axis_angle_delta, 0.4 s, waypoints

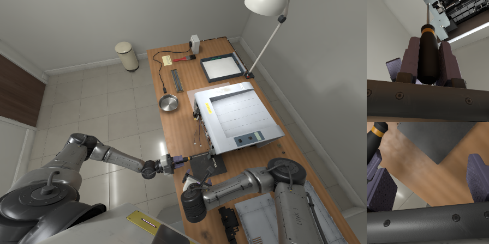R 232 -41 194, 47 -1 -88, -2 -100 0, 94. L 279 68 132, 62 -78 0, 59 48 65, 24. Base. Head 24 66. Camera 214 25 827, 37 17 -91, 41 -91 0

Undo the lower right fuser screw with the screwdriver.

right position: 0.1 -0.1 0.0; rotation: -0.83 -0.56 -0.01 0.1
left position: 0.5 -0.2 0.1; rotation: -0.62 0.78 0.00 53.9; gripper: 0.0
base: 0.0 0.0 0.0
head: -0.1 0.0
